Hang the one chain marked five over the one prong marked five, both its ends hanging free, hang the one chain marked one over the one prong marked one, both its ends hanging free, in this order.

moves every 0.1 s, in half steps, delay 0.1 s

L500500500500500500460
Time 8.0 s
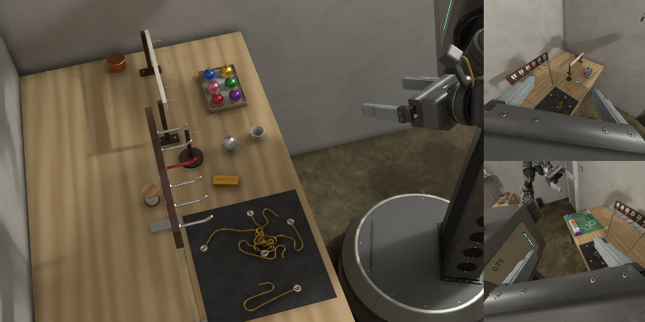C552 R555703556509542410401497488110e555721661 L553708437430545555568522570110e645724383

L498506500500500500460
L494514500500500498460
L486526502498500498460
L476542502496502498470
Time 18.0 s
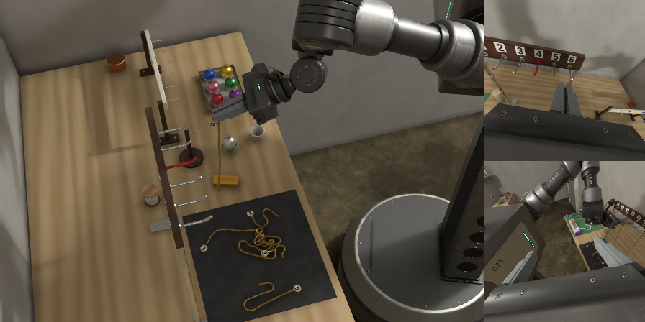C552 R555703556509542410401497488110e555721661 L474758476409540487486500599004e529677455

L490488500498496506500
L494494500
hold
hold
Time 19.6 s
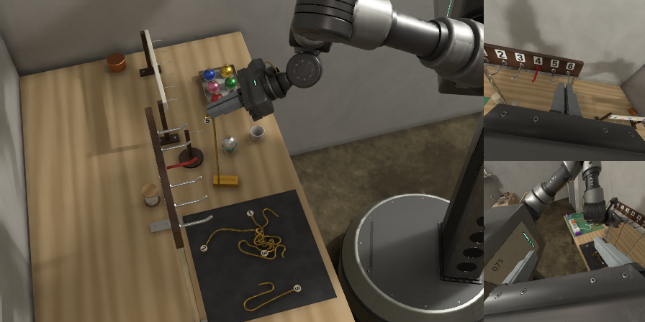C552 R555703556509542410401497488110e555721661 L473756476408537485484500599004e528677458

hold
hold
hold
hold
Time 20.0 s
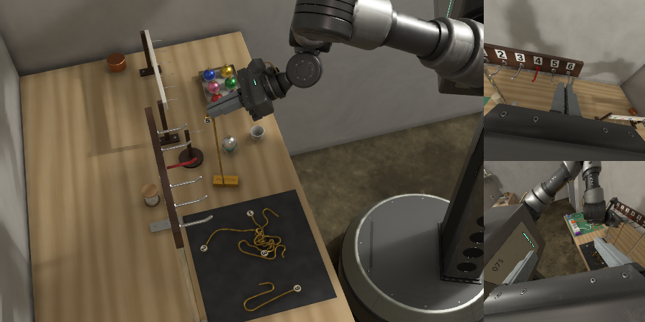C552 R555703556509542410401497488110e555721661 L473756476408537485484500599004e528677458

hold
hold
hold
hold
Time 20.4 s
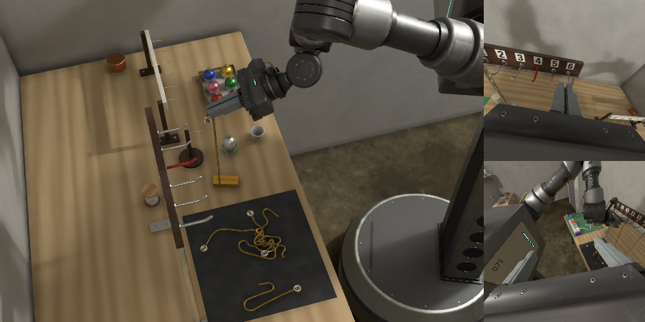C552 R555703556509542410401497488110e555721661 L473756476408537485484500599004e528677458

hold
hold
hold
hold
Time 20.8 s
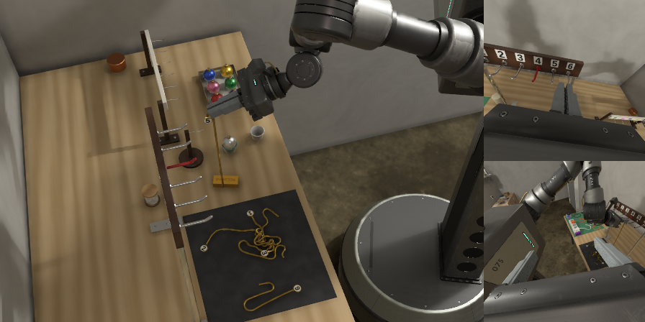C552 R555703556509542410401497488110e555721661 L473756476408537485484500599004e528677458

hold
hold
hold
hold
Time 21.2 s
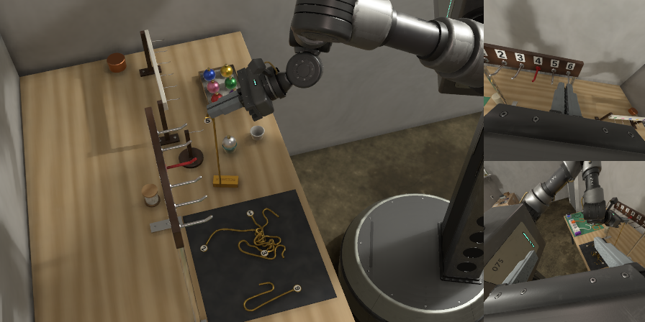C552 R555703556509542410401497488110e555721661 L473756476408537485484500599004e528677458

hold
hold
hold
hold
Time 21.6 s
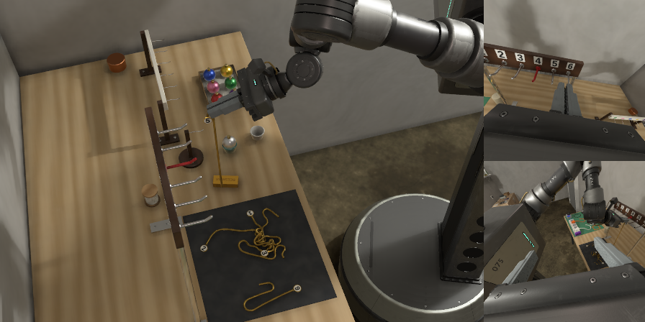C552 R555703556509542410401497488110e555721661 L473756476408537485484500599004e528677458

hold
hold
hold
hold
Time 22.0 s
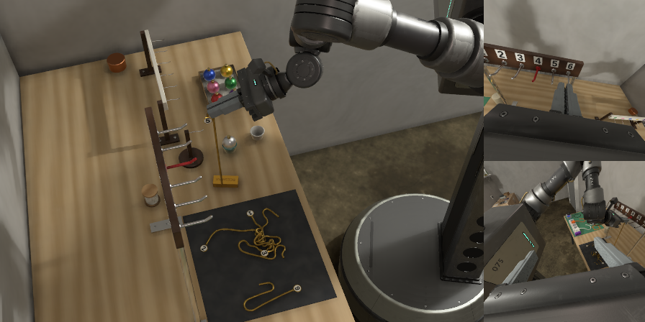C552 R555703556509542410401497488110e555721661 L473756476408537485484500599004e528677458

hold
hold
hold
hold
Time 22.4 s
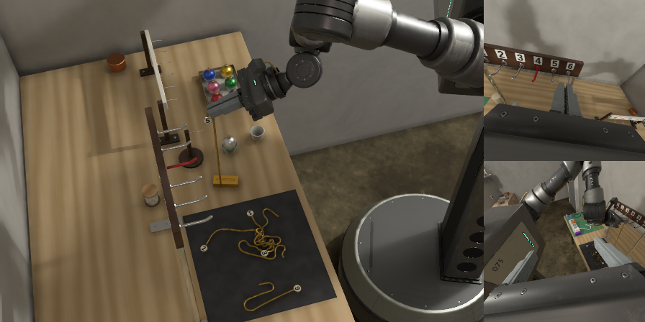C552 R555703556509542410401497488110e555721661 L473756476408537485484500599004e528677458

hold
hold
hold
hold
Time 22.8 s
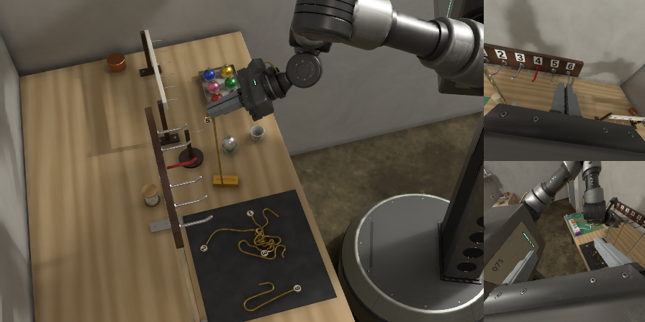C552 R555703556509542410401497488110e555721661 L473756476408537485484500599004e528677458

hold
hold
hold
L494500498
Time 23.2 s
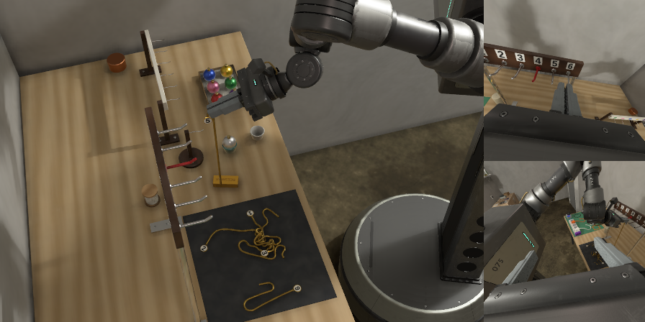C552 R555703556509542410401497488110e555721661 L473756476408537485484500599004e528677458

L484500496
L472500492
L460500489502502500500e507526422
L450500485e506550402
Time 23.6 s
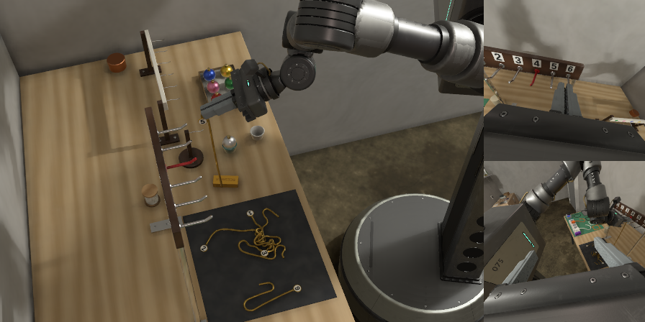C552 R555703556509542410401497488110e555721661 L468756475409537485484501599004e529678453

L444500483e508562398
L444500481e511558414
L450498481e513550428
L462498479e515546436
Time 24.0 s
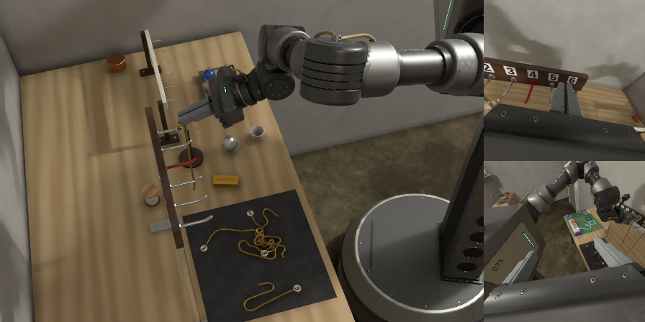C552 R555703555509542410401497488110e555721661 L455757470409538485484500599004e531691431

L476498472e519542440
L491500464e525540438
L505502458e531536437
L509512460
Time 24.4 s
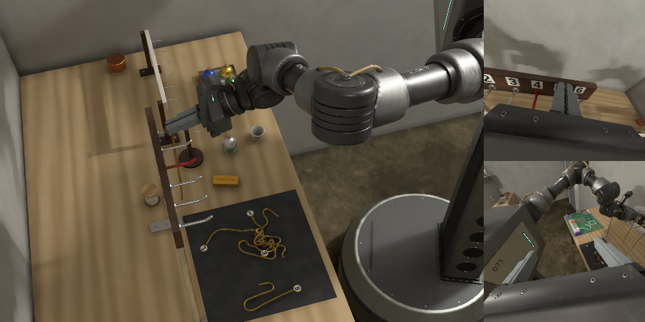C552 R555703556509542410401497488110e555721661 L452757463409538486484500599004e535700418

L510522470
L506534484
L504546496
L502552500e498540490
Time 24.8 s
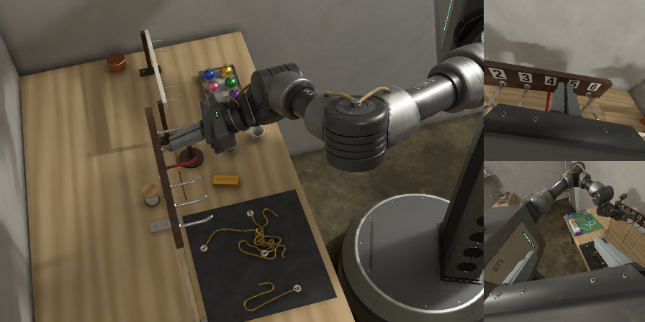C552 R555703556509542410401497488110e555721661 L454764459408538486484500599004e538705413

L502554500e500546488
L502554498e502538492
L502554500e500538496
L502556502e498542496
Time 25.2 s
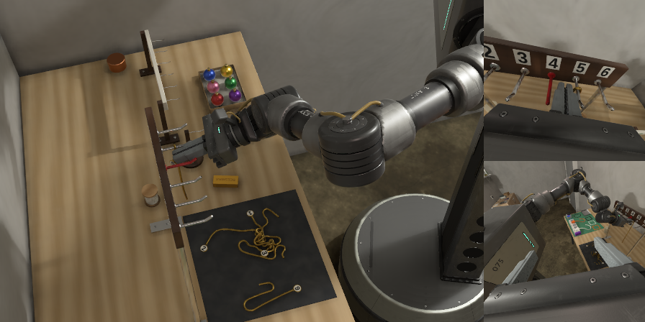C552 R555703556509542410401497488110e555721661 L454776459409538486484500599004e537714412

L500556504e500544498
L500554506e494540500
L500550506e494536504
L500536504e496526504
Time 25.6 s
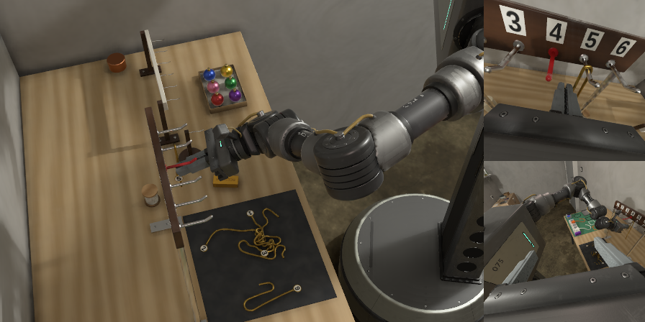C552 R555703556509542410401497488110e555721661 L454787460409538485484500599004e536723412

L500522504e498520500
L500510504
hold
hold
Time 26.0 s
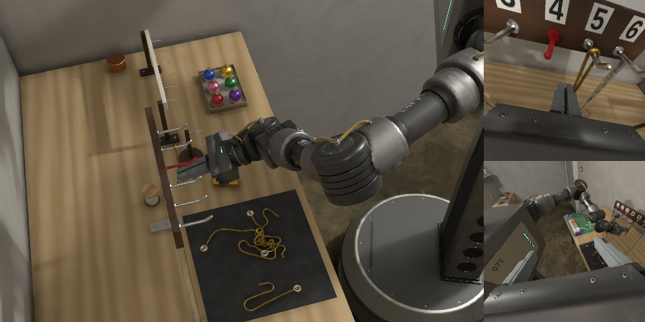C552 R555703556509542410401497488110e555721661 L454791460408538486484500599004e536726412

hold
hold
hold
hold
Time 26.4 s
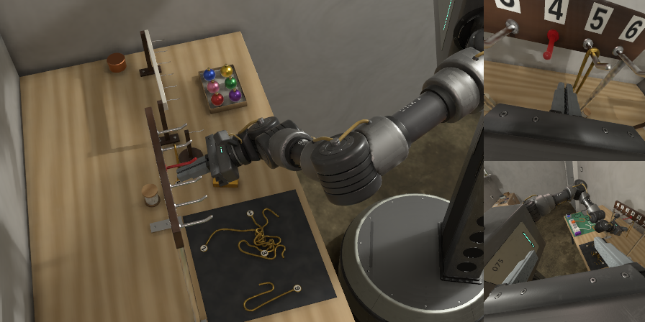C552 R555703556509542410401497488110e555721661 L454791460408538486484500599004e536726412

hold
hold
hold
hold
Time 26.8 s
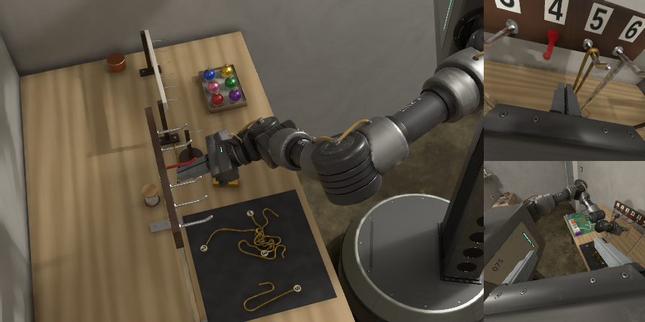C552 R555703556509542410401497488110e555721661 L454791460408538486484500599004e536726412

hold
L500500500500500500519
hold
hold
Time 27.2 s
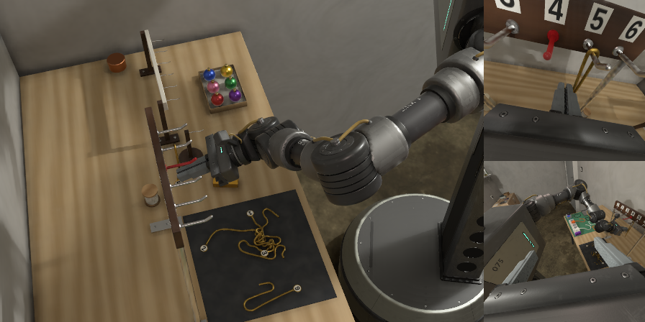C552 R555703556509542410401497488110e555721661 L453791460408538486484500599004e536726413

hold
hold
hold
hold
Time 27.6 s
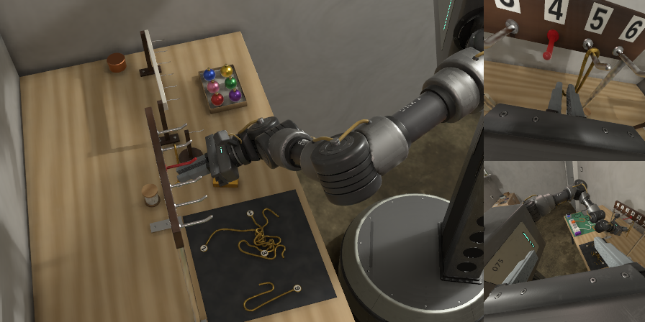C552 R555703556509542410401497488110e555721661 L453791460408538486484500599023e536726413

hold
hold
hold
L508500502500500500518
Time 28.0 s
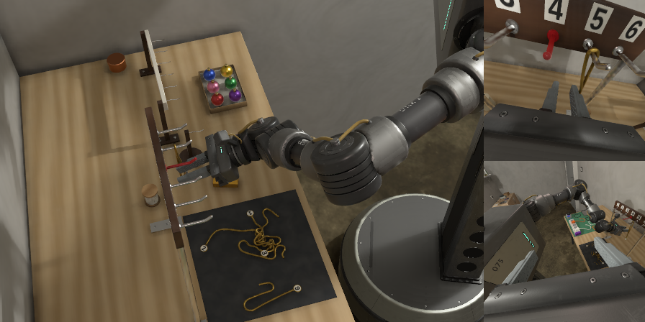C552 R555703556509542410401497488110e555721661 L453791460408538486484500599023e536726413

L516500504
L528500508
L538502509
L550504513
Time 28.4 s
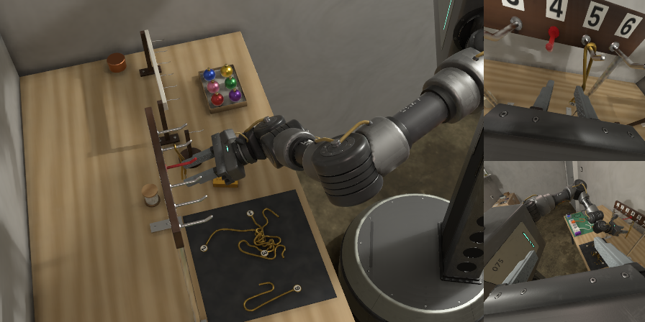C552 R555703556509542410401497488110e555721661 L459791462408538486485500599041e537726412

L558508517498502500500
L556516519498508496500
L550524519496512492500e482470520
L540536517494516488500e494494510
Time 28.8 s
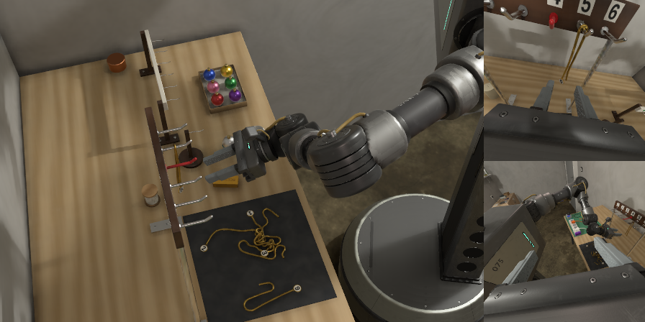C552 R555703556509542410401497488110e555721661 L471794465409540490490502599041e535720415

L532544515492522486500e504516492
L524554514492526484500e516532478
L518558516492530482500e526534472
L518560516492532480500e527536468
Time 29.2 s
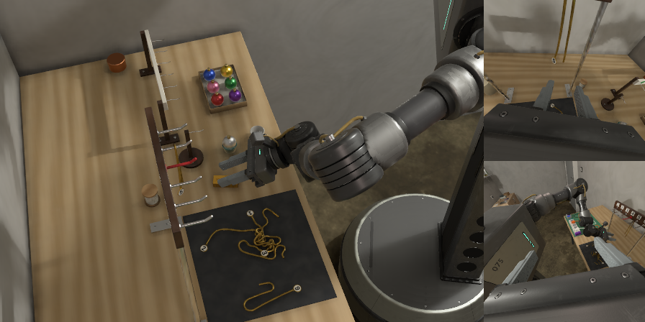C552 R555703556509542410401497488110e555721661 L476805469414550503509508599041e537726411

L518558516492532480500e529532470
L518558516490532480500e522532480
L518560516490532480500e518528484
L520560516490532480500e514530490
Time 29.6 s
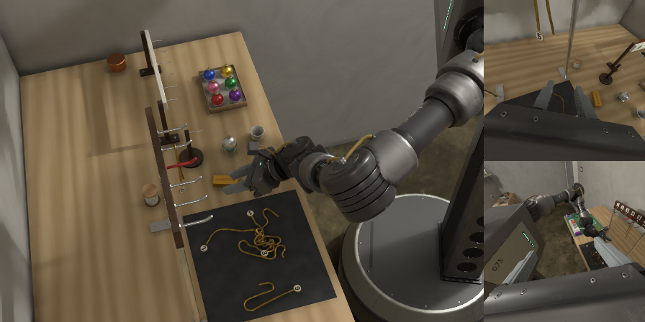C552 R555703556509542410401497488110e555721661 L480818473425563518533512594041e542733407

L520558514492532480500e512530494
L520556514492532480500e508526498
L522558514490532480500e502526504
L522558516490532480500e490518514
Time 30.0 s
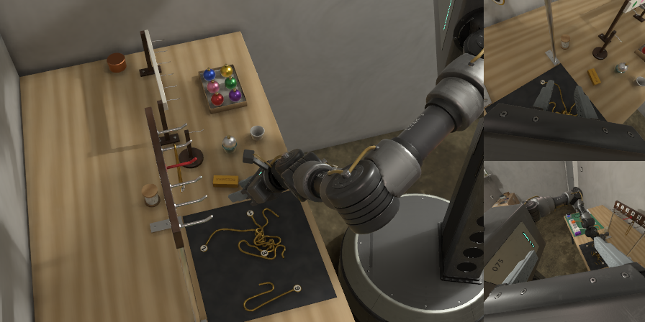C552 R555703556509542410401497488110e555721661 L485831475440575529556512582041e544739406

L520558516492532480500e482514522
L518556514492530480500e476510528
L520558512490530480500
L522556510490530480500
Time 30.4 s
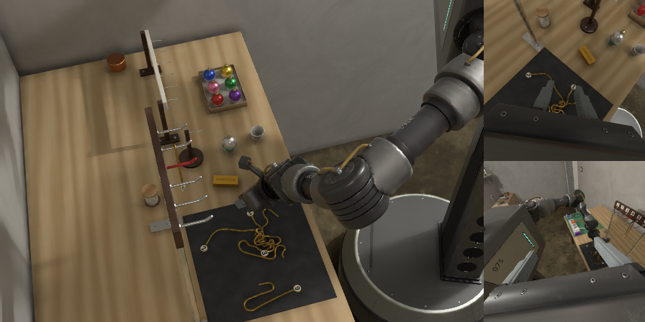C552 R555703556509542410401497488110e555721661 L489844479460584536575508566041e539742412

L520552510490530482500
L516544510492526484500e484524530
L514536508494520486500
L512524504496512490500
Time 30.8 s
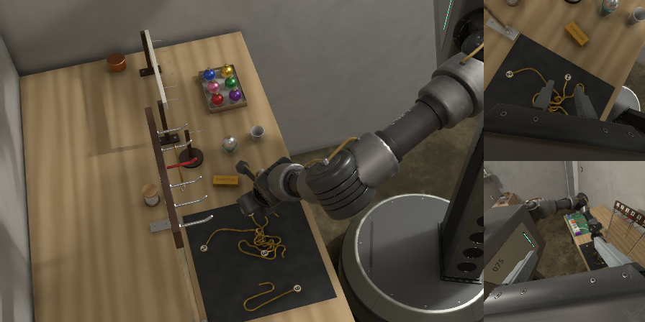C552 R555703556509542410401497488110e555721661 L493854481478590537587501550041e535746419

L506514502496508496500
L504508502498504498500
hold
hold
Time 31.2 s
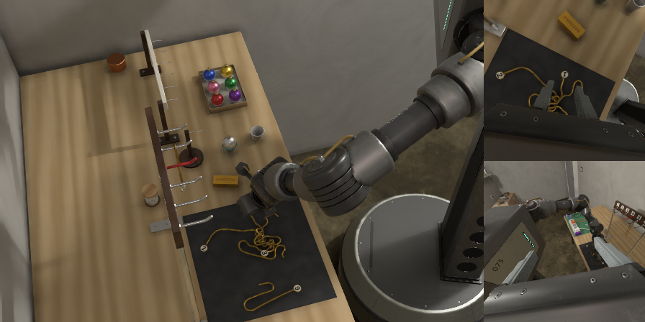C552 R555703556509542410401497488110e555721661 L494856481481591536588500547041e534747421

hold
L500506500500500500480
L500514502
L498526506500502500500
L496534508
